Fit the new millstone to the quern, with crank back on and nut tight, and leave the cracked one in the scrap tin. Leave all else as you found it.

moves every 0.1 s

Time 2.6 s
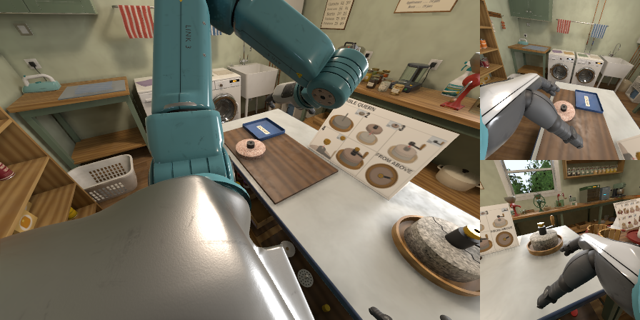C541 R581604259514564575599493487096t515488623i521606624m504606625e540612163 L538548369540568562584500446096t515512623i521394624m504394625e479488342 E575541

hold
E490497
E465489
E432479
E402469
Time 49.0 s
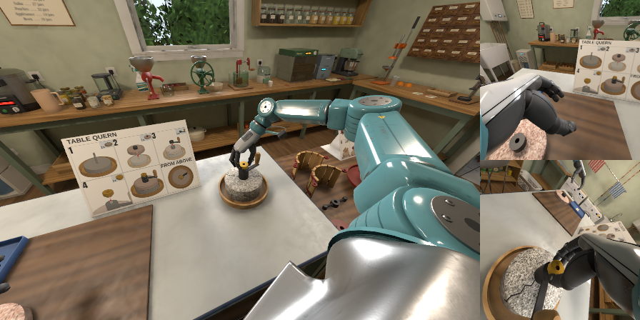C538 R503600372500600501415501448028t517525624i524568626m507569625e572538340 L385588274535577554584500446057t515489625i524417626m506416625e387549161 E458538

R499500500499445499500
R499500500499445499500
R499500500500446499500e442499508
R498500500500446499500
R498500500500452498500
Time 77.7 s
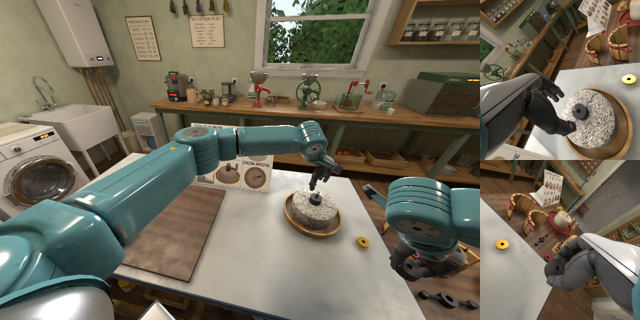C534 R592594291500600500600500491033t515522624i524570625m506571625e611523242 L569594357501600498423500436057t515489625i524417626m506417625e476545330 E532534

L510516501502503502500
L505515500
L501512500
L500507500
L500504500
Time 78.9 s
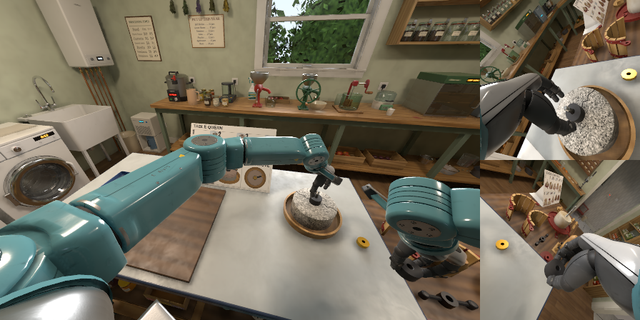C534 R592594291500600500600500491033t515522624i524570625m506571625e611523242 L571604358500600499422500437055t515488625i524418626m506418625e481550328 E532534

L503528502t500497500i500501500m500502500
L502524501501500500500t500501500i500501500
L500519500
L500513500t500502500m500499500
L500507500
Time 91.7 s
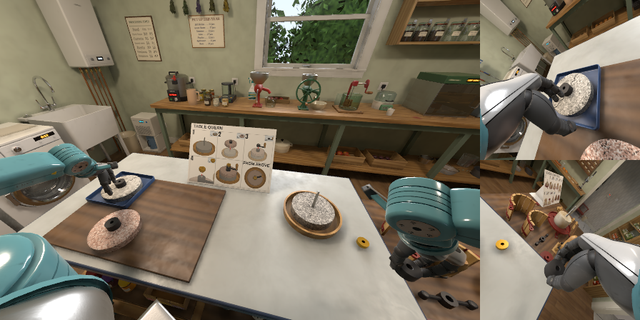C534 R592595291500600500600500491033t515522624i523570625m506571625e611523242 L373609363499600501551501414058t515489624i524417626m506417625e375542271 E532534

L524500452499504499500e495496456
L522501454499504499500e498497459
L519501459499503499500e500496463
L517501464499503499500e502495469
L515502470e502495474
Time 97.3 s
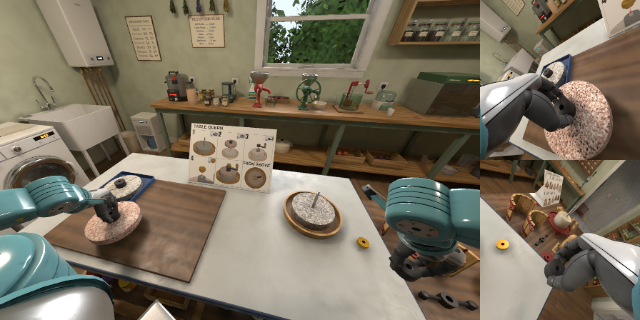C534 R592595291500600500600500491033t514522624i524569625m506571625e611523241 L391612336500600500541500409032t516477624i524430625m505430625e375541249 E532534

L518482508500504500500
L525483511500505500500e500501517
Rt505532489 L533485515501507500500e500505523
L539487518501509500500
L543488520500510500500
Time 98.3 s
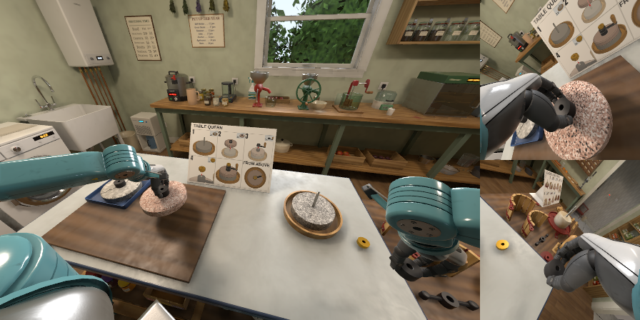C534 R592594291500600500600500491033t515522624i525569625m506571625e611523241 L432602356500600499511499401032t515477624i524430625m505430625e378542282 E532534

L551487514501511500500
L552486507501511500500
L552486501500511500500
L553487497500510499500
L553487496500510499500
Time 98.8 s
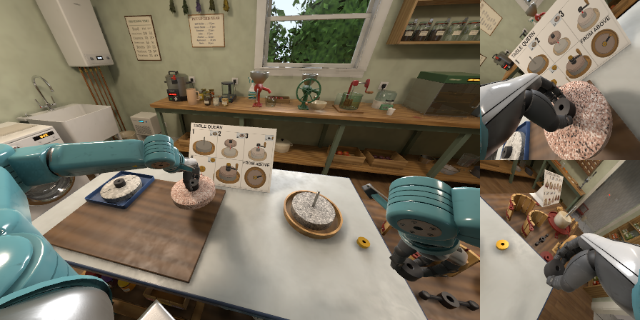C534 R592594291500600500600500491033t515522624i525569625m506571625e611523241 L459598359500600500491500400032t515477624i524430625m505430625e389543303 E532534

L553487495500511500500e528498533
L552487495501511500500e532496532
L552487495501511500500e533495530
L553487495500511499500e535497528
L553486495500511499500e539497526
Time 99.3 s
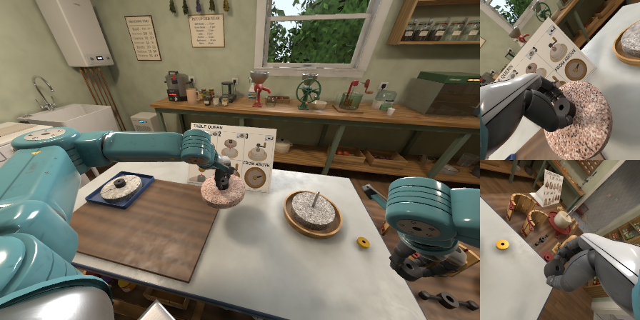C534 R592594291500600500600500491033t515522624i525569625m506571625e611523241 L487595357500600499472499404032t515477624i524430625m505430625e406543320 E532534

L552487495500510500500e541496524
Rt505532489i497484495m499484493 L552486495501510500500e541495521
L553487495501511499500e543494518
L553486495501511499500e543495515
L552487495500511499500e544496512
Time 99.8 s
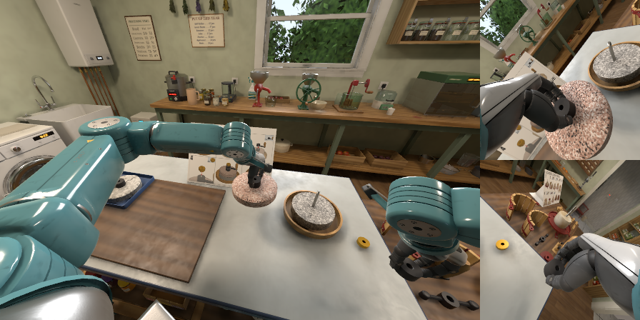C534 R592594291500600500600500491033t518522624i523570625m506570624e611523241 L515590355499600500454500411032t515477624i524430625m505430625e428541331 E532534

L552486495500511499500e544495509
L552487495500511499500e544493506
L552487496501510499500e544494503
Rt501532489m500485494 L550488498501510500500e543495500
L547490499500510499500e541496498
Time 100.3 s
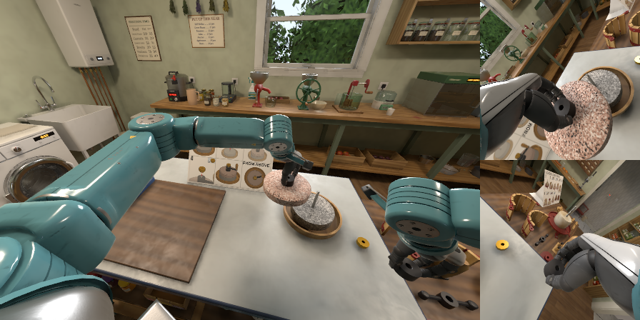C534 R592595291500600500600500491033t517522624i523570625m506570624e611523241 L543587355499600499437499422032t515477624i524430625m505430625e452540334 E532534

L543492501500509499500e537500497
L539494502501508499500e534500495
L534495503501507499500e530500494
L529495503501506499500e527499493
L525498502501506500500e526501493
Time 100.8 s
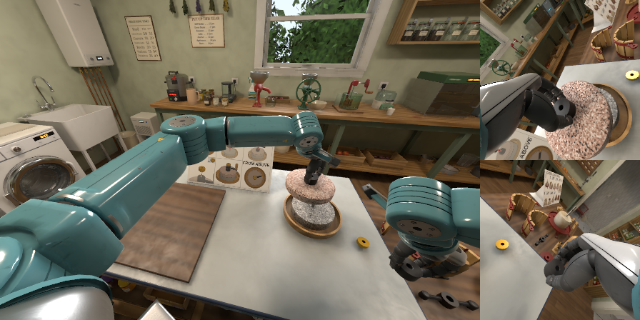C534 R592594291500600500600500491033t517522624i523570625m506570624e611523241 L562587356499600500427499431032t515477624i524430625m505430625e470540331 E532534

L524497502501505499500e522501492
L520499502500504499500e519502493
L516500501500504499500e516502494
L512502500e513503495
Rt501532489 L508500500501502500500e509502496
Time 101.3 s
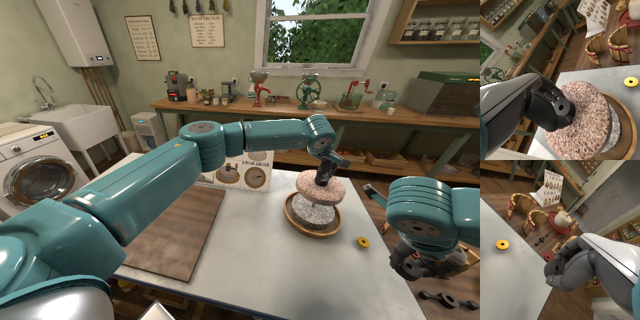C534 R592594291500600500600500491033t517522624i523570625m506570624e611523241 L571590357500600500423499436032t514477624i524430625m505430625e480542328 E532534

L504498499e503500497
L501495499e501498499
Le500497500
hold
Lt505460483i497523492m501520492
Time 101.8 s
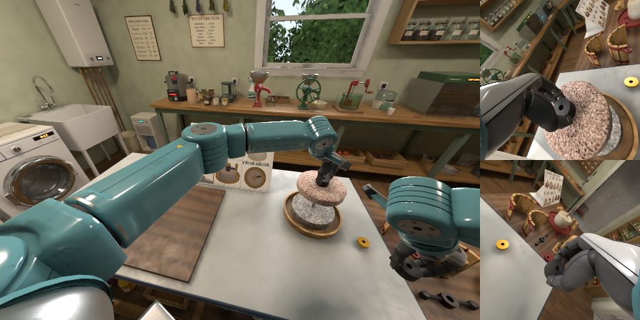C534 R592594291500600500600500491033t516522624i523570625m506570625e611523241 L572590358499600500422500437032t514477624i524430625m505430625e481543327 E532534

L499496498500500499500
L499497498
L499499499500500499500
L499498499
L499498499
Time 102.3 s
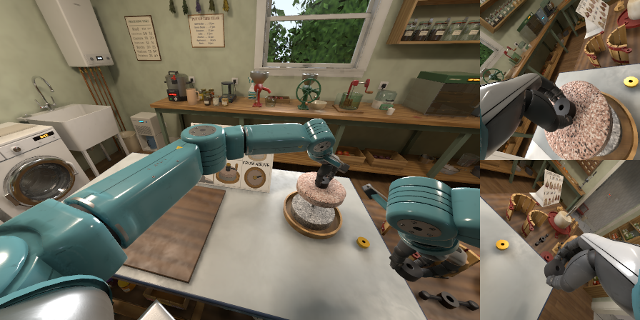C534 R592594291500600500600500491033t516522624i523570625m506570625e611523241 L572592357501600500422500437032t514477624i525430625m506430625e481544328 E532534

L499498499
Rt501532489 L499498499
L500498499
hold
L500495498
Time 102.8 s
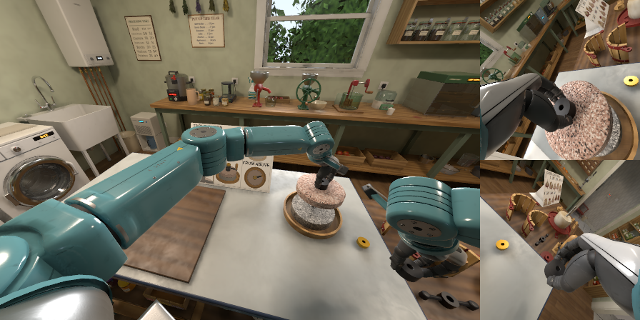C534 R592594291500600500600500491033t515522624i523570625m506571625e611523241 L572594357501600500422500437032t514477624i525430625m506429625e481544327 E532534

hold
hold
L499501499
L499507499
L499514499
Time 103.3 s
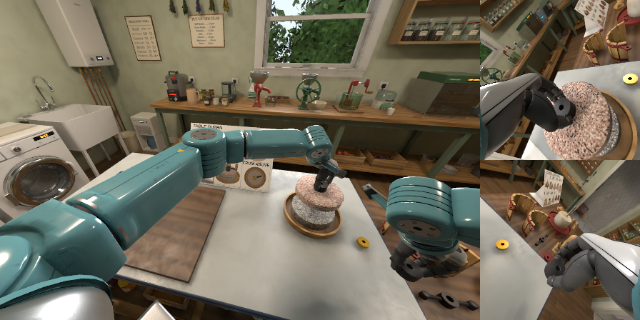C534 R592594291500600500600500491033t514522624i523570625m506571625e611523241 L572597357501600500422500437032t514477624i525430625m506429625e481546328 E532534

L500516499t506460483i496523492
L500517499
L499516499
L499514499
L499512499
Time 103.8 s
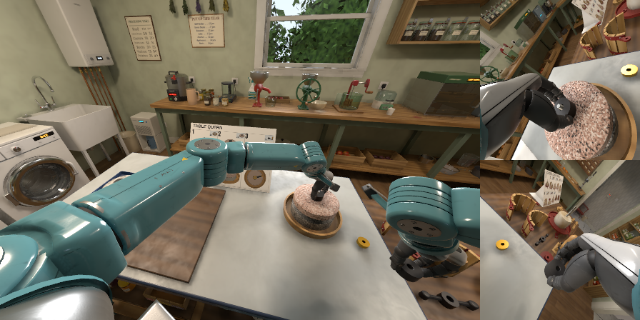C534 R592594291500600500600500491033t514522624i523570625m506571625e611523241 L572609357500600500422500437033t516477624i524430625m506430625e481551327 E532534

L500508499
L500506499
L500503499
L499501499
L499498499
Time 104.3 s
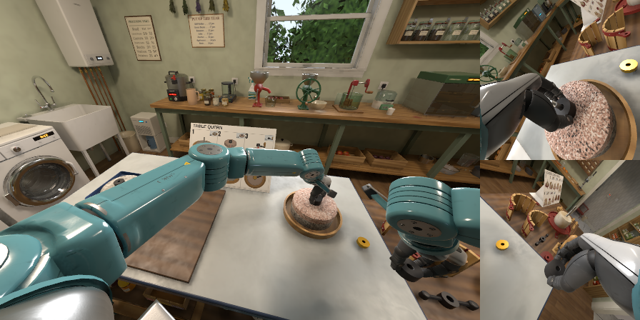C534 R592594291500600500600500491033t514522624i523570625m506571625e611523241 L572614357501600500422501437033t516477624i524430625m506430625e482554326 E532534

hold
hold
L500501499t502478494i498512497m500510497
L500502499t500501500i500501500m500501500
L499501499i500499500m500499500
Lt500501500i500498500m500498500
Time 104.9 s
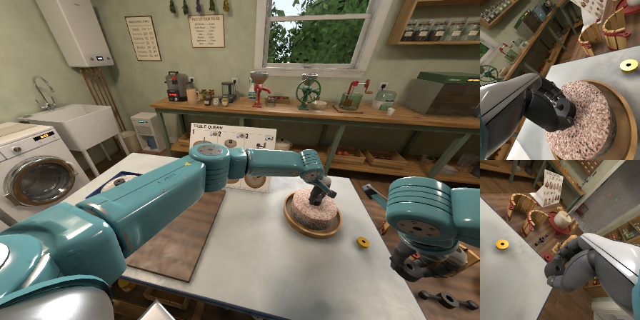C534 R592594291500600500600500491033t514522624i523570625m506571625e611523241 L572614358501600500422501437037t515480625i524428626m505428626e482555326 E532534

Lt500501500i500498500m500498500
Lt500501500i500497500m500498500
Rt504532489 L499500499t500508500i500492500m500492500
L500498500t500510500i500489500m501486499
L500490500t500508500i500493500m501491500
L500481500t500503500m501498500
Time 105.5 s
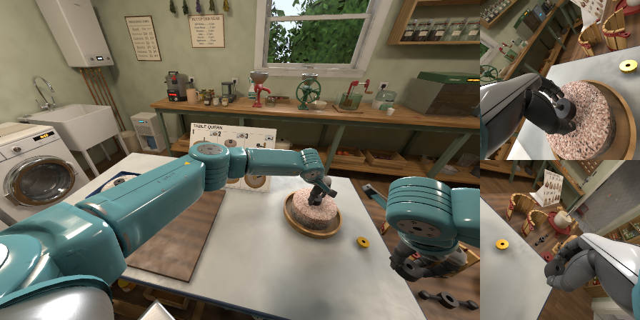C534 R592594291500600500600500491033t515522624i523570625m506570625e611523241 L572612357501600500422501437058t515489625i524417626m506415625e482554326 E532534

L499471500m500502500
L498464500
L493464500499498498500
L486469499497496496500
L475479499495493494500
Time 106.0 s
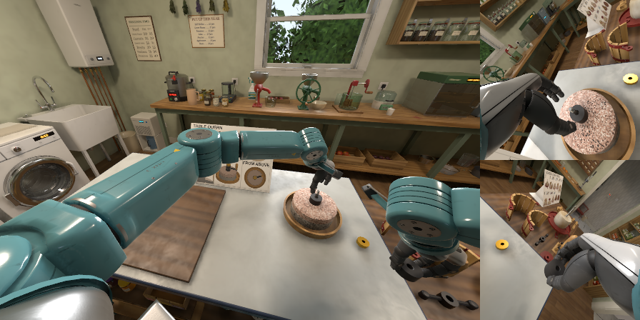C534 R592594291500600500600500491033t515522624i523570625m506570625e611523241 L569596357504600499424502435058t515490625i524417626m506417625e476546330 E532534

L468490499494492492500
L462495499493490490500
L460497498492489489500
L459497498492489489500
L459498498492490490500
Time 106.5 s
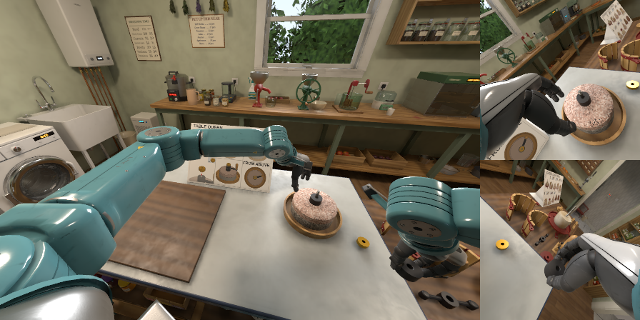C534 R592594291500600500600500491033t515522624i523570625m506570625e611523241 L553592356521597490436506423058t515490625i524417626m506417625e451548334 E532534

L459498498491490490500
L459498497491490489500
L459497497492489489500
L460497498492489490500
L463498498492490490500
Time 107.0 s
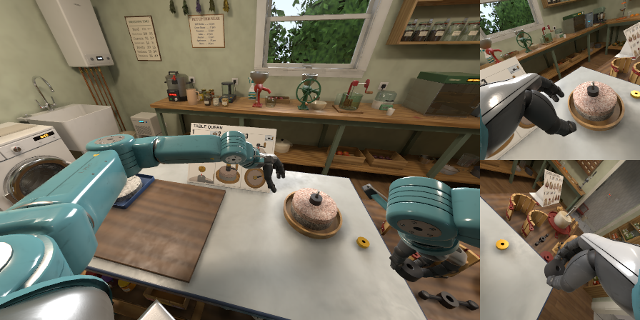C534 R592594291500600500600500491033t515522624i523570625m506570625e611523241 L530590354545588483456505410058t515490625i524417626m506417625e424551329 E532534

L466499498493492491500
L469499498494493492500
L473498498495493493500
L479499498496494494500
L484500498496496496500
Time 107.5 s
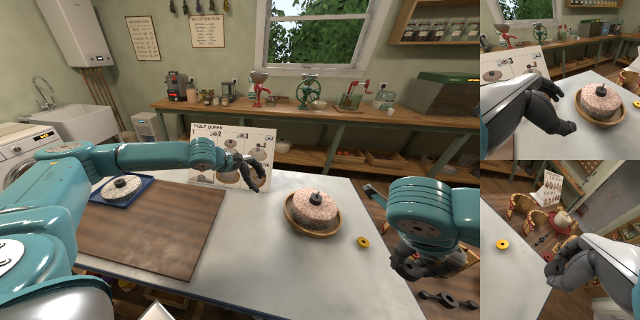C534 R592594291500600500600500491033t515522624i523570625m506570625e611523241 L515589353560578482469501405058t515490625i524417626m506417625e407551321 E532534

L490500499498498498500
hold
hold
hold
B500500503
B501500511
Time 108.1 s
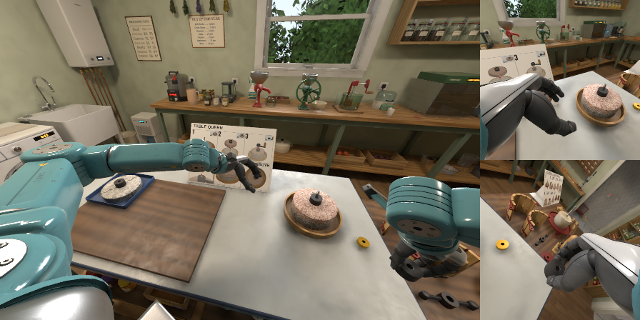C534 R592594291500600500600500491033t515522624i523570625m506570625e611523241 L512589352561577482471500404058t515490625i524417626m506417625e405550319 E532534

B502501523
B503502536
L499500501 B504502547
B505502556
B505502563
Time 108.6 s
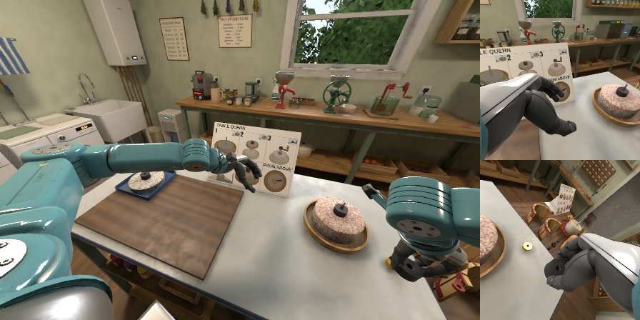C534 R592594291500600500600500491033t515522624i523570625m506570625e611523241 L512589352561577482471500404058t515490625i524417626m506417625e405550319 E532534

B505502569
B506502573
B506502575
B506503575
B506503573
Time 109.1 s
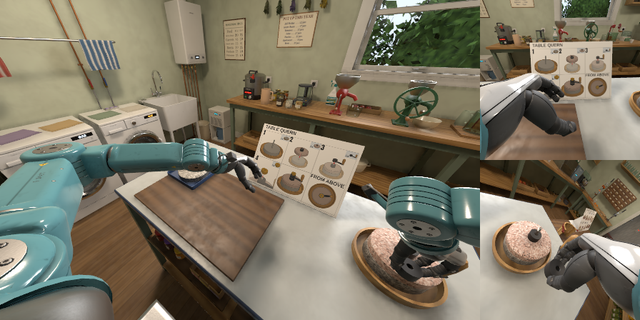C534 R592594291500600500600500491033t515522624i523570625m506570625e611523241 L512589352561577482471500404058t515490625i524417626m506417625e404550319 E532534

B506502569
B505502563
Ri498483495m500485495 B504502555
B504502546
B503501535
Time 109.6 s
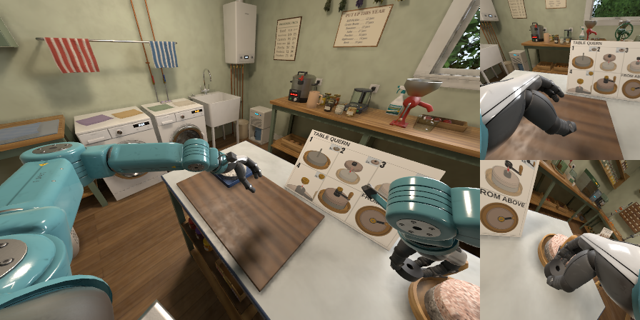C534 R592594291500600500600500491033t515522624i523570625m506571625e611523242 L512589352562577482471500404058t515490625i524417626m506417625e405550319 E532534

B502500523
B501500511
hold
hold
hold
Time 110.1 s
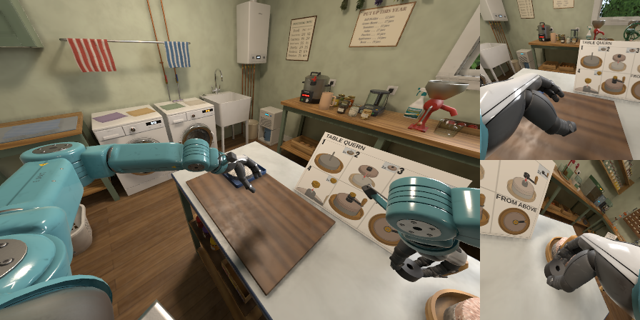C534 R592594291500600500600500491033t515522624i523570625m506571625e611523241 L512589352561577481471500404058t515490625i524417626m506417625e405550319 E532534

hold
E497501
E481501
E454503
E422504
E392506
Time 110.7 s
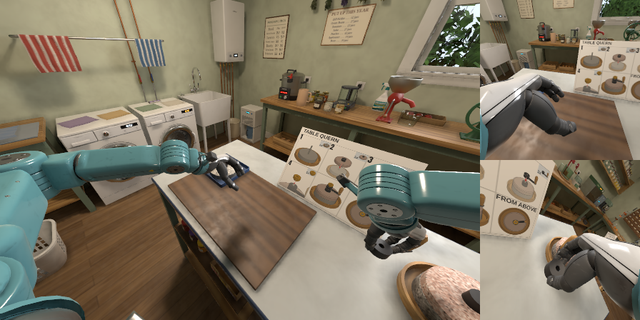C535 R580594305500600500600500507033t515522624i523570625m506571625e607523259 L492589353564577492487500401058t515490625i524417626m506417625e391550302 E523535

E369507
E355507
E351508
E358507
E375507
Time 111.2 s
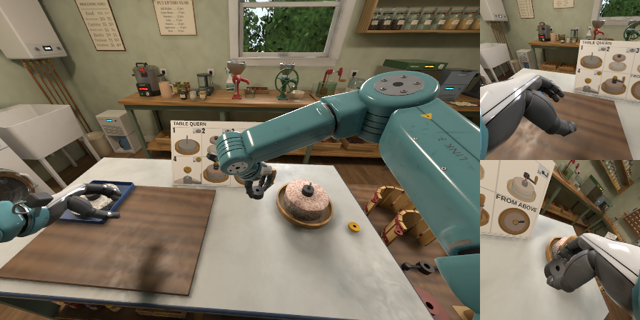C537 R505593339500600500567500574033t515522624i523570625m506571625e556522324 L408588312552577538559500419058t515490625i524417626m506417625e371549205 E479537

E401505
E434504
hold
hold
hold
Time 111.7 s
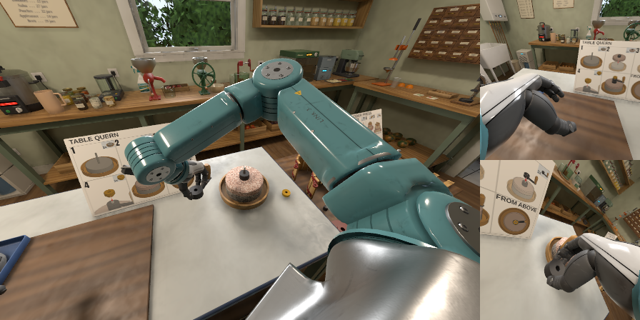C538 R466593333500600500536500593033t515522624i523570625m506571625e518521337 L385587273535577554584500446058t515490625i524417626m506417625e387549160 E458538

hold
hold
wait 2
R509499509500503500500
R518498519500507500500
R526498527500510500500
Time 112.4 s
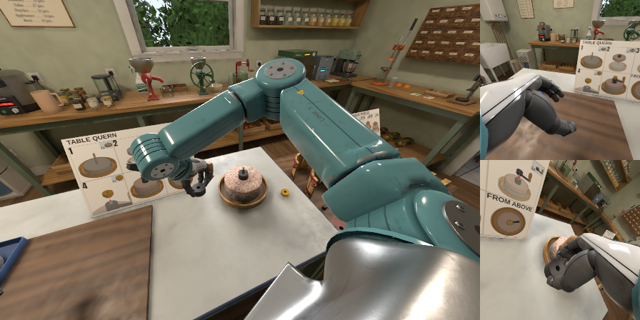C538 R469593336500600500540500591033t515522624i523570625m506571625e522522339 L384587273534577554584500446058t515490625i524417626m506417625e388549160 E458538

R530498531501512500500
R533498534501513500500e533499507
R534498535501513500500
R534498535500513499500
R533498534500513499500
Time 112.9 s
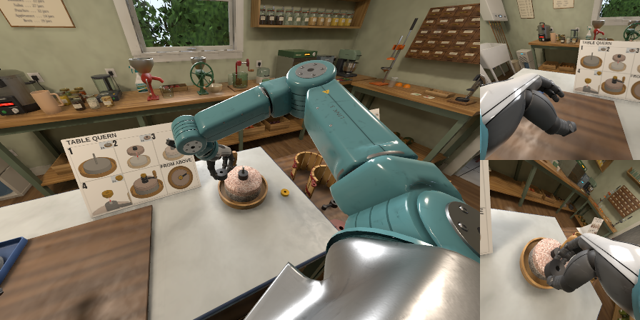C538 R485592354500600500560500580033t515522624i523570625m506571625e539523343 L384587273534577554584500446058t515490625i524417626m506417625e388549160 E458538

R531497532501512500500
R528498529501511500500e522500500
R525499526501509500500
R521500522501508499500
R516504517500507499500
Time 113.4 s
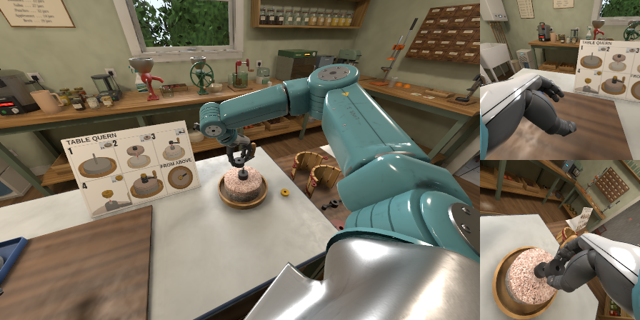C538 R499592370500600500574500567033t515522624i523570625m506571625e550524343 L384587273534577554584500446058t515490625i524417626m506417625e388549160 E458538

R512507512500505500500
R506509506
R502509502
R500506500
hold
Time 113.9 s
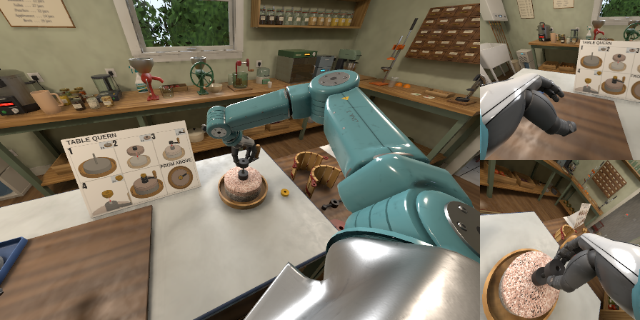C538 R503596373500600500577500564033t515522624i523570625m506571625e551527344 L384587273534577554584500446058t515490625i524417626m506417625e388549160 E458538

hold
hold
R500500500
R499502500
R499504500
R499504500
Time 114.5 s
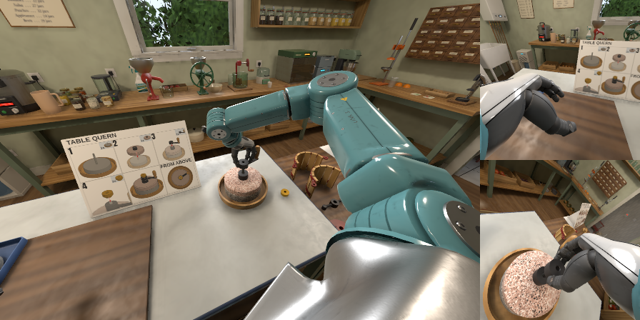C538 R502597373500600500577500564033t515522624i523570625m506571625e551528344 L384587273534577554584500446058t515490625i524417626m506417625e388549160 E458538

R500504500
R500504500
R500505500
R500505500
R500505500
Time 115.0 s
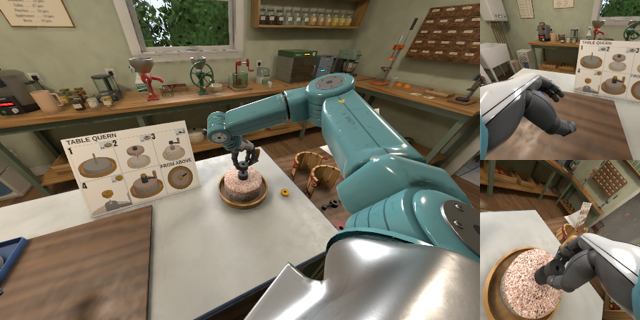C538 R502600373500600500577500564033t515522624i523570625m506571625e551529344 L384587273534577554584500446058t515490625i524417626m506417625e388549160 E458538

R500504500
R500504500
R500504500
R500505499
R500505499
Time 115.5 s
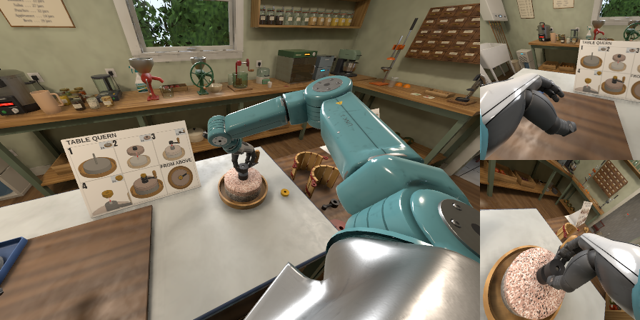C538 R503603373500600500577500564033t515522624i523570625m506571625e550530344 L384587273534577554584500446058t515490625i524417626m506417625e388549160 E458538

R500505500
R499504500
R500504500
R500504500
R500504499
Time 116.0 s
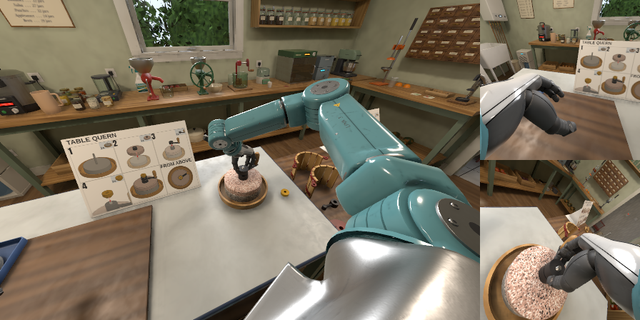C538 R503606373500600500577500564033t515522624i523570625m506571625e550531344 L384587273534577554584500446058t515490625i524417626m506417625e388549160 E458538

hold
hold
hold
R500501500t502517496i499491498m500492497
Rt499500500i500499500m500499500
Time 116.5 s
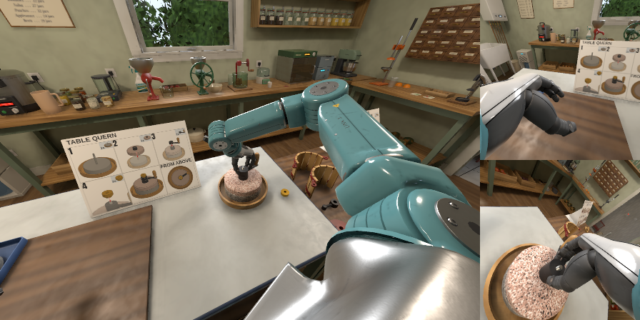C538 R503606373500600500577500564034t515521624i524570625m506571625e549532345 L384587273534577554584500446058t515490625i524417626m506417625e388549160 E458538

Rt500499500i500501500m500501500
Rt500499500i500502500m500502500
Rt500499500i500502500m500502500
R500498500t500498500i500502500m500502500e497497500
R500489500t500492500i500508500m500508500e500492499
R500479500t500493500i500507500m500507500
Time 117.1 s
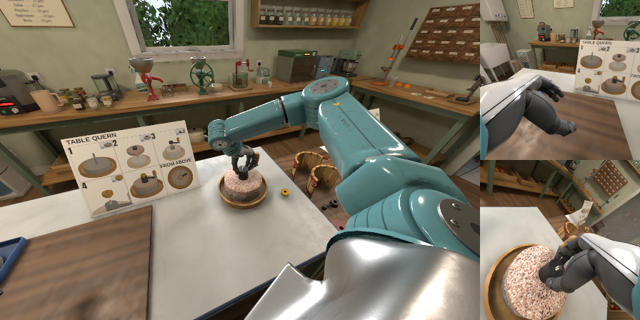C538 R503604373500600500577500564044t515517624i524575626m506576625e549530344 L384587272534577554584500446058t515490625i524417626m506417625e388549160 E458538

R500470500t500496500m500504500
R501465500
R506465499500498500500
R512470497500495500500
R521482496500490499500
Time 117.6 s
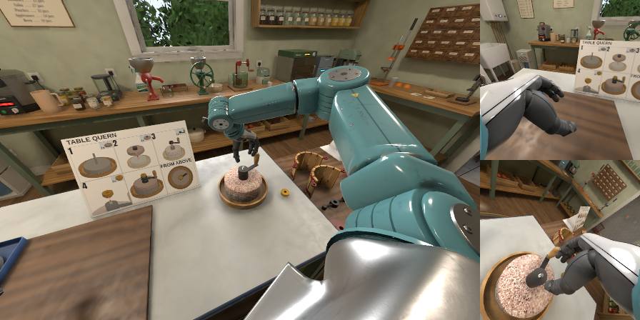C538 R505588373499600500575500566052t515513624i524580625m506580625e556524343 L384587273534577554584500446058t515490625i524417626m506417625e388549160 E458538

R528492495500487499500e539499491
R533498495500485500500
R536500494499483500500
R537500493499482500500
R537500492500482500500
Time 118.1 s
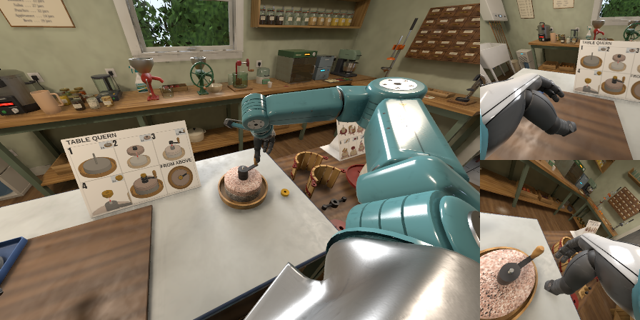C538 R522585370500600500553500585052t515513624i524580625m506580625e581530336 L384587272535577554584500446058t515490625i524417626m506417625e388549160 E458538

R536501492500483500500
R536502493500483500500
R533508495500483499500
R528516495500482499500
R521525496500482500500
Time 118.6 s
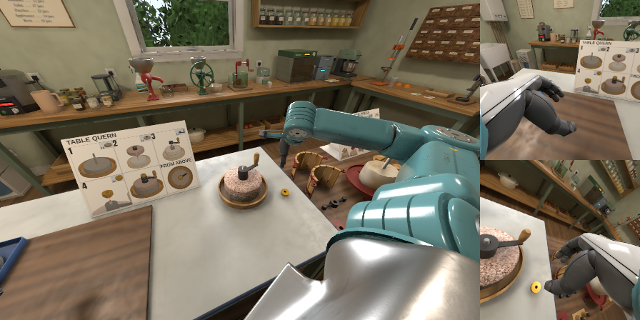C538 R540589366500600500523500597052t515513624i524580625m506580625e603549318 L384587272534577554584500446058t515490625i524417626m506417625e388549160 E458538

R517531497500483500500
R515533497500483500500
R513533497500484500500
R511533498500486500500
R508533499500489500500
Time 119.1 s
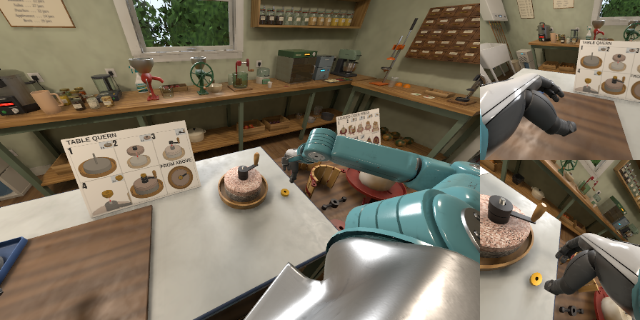C538 R547604365500600500495500600052t515513624i524580625m506580625e612557302 L384587273534577554584500446058t515490625i524417626m506417625e388549160 E458538

R505530499500492500500
R502525499501495500500
R500518500501497500500e501495501
R500512500500498500500e500492504
R500508500e500492504
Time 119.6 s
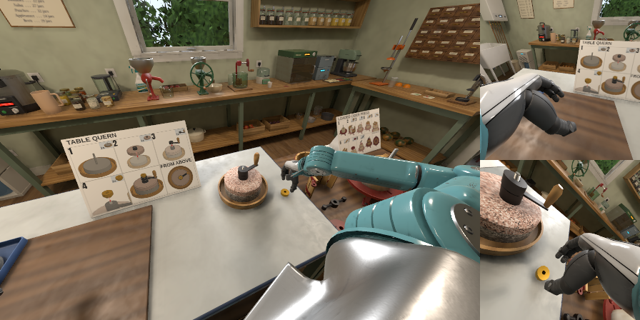C538 R549618365500600500483500599052t515513624i524580625m506580625e613556300 L384587273534577554584500446058t515490625i524417626m506417625e388549160 E458538

R500505500e500494503
hold
hold
hold
hold
hold
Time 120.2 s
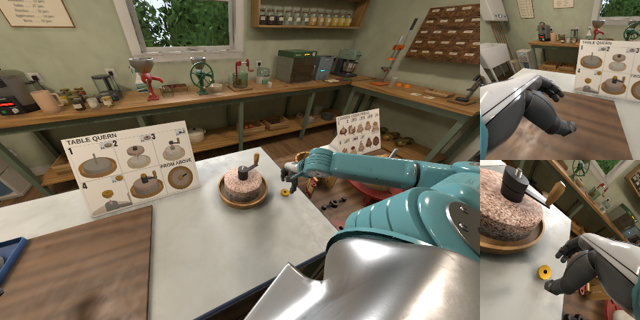C538 R549619365500600500483500599052t515513624i524580625m506580625e613555301 L384588273534577554584500446058t515490625i524417626m506417625e388549160 E458538

R499511502t500504500i500499500m500499500e498495507
R498522505t501510499i500496499m500496499e494490516
R498525505t500504500i500498500m500499500e493489518
R499522502t500509499i500495499m500496499e493490516
R500518500t500496500i500501500m500500501e494494512
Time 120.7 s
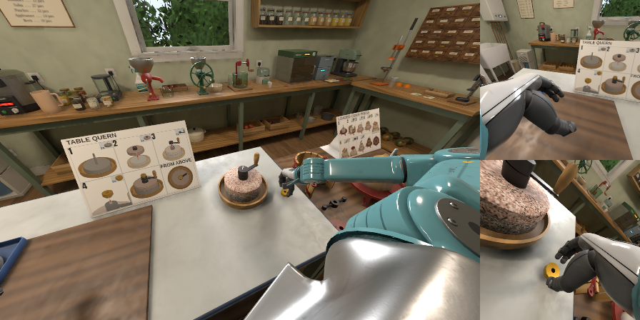C538 R548629366500600500483500599040t515521624i524576625m506577625e610550308 L384587273534577554584500446058t515490625i524417626m506417625e388549160 E458538

R500513500i500501500e495496509
R500507500e497498505
Re499498502
hold
R500500500
hold
